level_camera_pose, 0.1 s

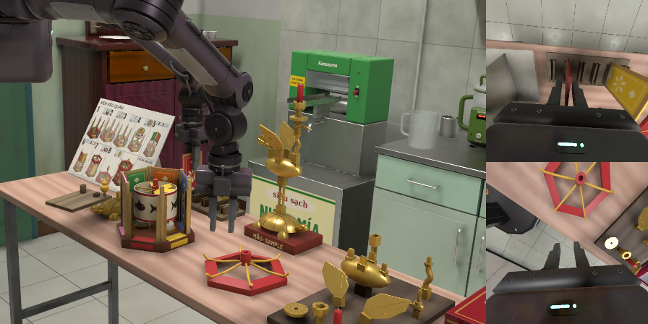R -22 461 1185, 0 100 0, 100 0 -7, 26. L -133 514 1819, 3 100 -3, 70 -4 -71, 20. Base. Camera 1392, 1 26 96, 100 -4 0
R494615546500600500600500493026 L467628705503600497570496429020 B500500500

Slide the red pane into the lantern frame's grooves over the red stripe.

L467630705503600497570496429020
